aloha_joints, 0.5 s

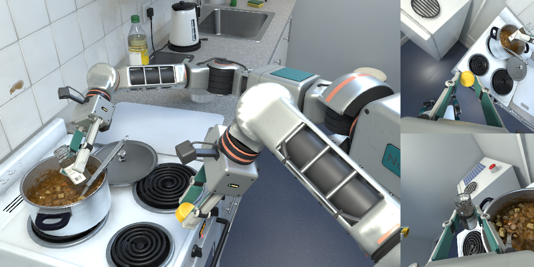R joints 87 64 -76 60 -60 77 -55, 715 -469 222, 54 73 -41, 52 -68 -52, 41. L joints 112 -4 -79 74 -119 99 34, 552 -164 285, 32 -32 -89, -33 -92 21, 37. Torso joints 289. Camera 756 296 807, -36 -74 -57, -90 44 0
[1.957, -0.061, -1.384, 1.292, -2.070, 1.728, 0.586, 0.26, 1.517, 1.116, -1.320, 1.046, -1.043, 1.341, -0.962, 0.29, 0.289]

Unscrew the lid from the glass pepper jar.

[1.980, -0.046, -1.419, 1.294, -2.013, 1.684, 0.195, 0.00, 1.517, 1.117, -1.321, 1.048, -1.045, 1.339, -0.957, 0.22, 0.289]
